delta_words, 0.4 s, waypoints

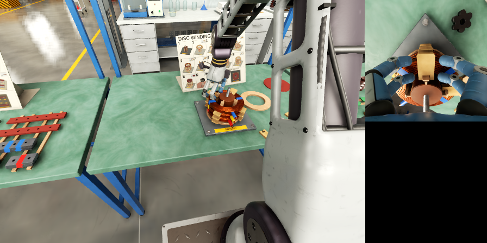R 147 424 586, 0 100 0, 57 0 82, 46, tips 19 -31 130, 18 30 130, -18 30 130, -18 -31 130. Base. Camera 1374, 0 72 69, 100 0 0

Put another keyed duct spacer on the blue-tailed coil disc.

R right 32 up 78 near 4 tipaway 0 close 2i500500500m500500500r500500501 B500499500
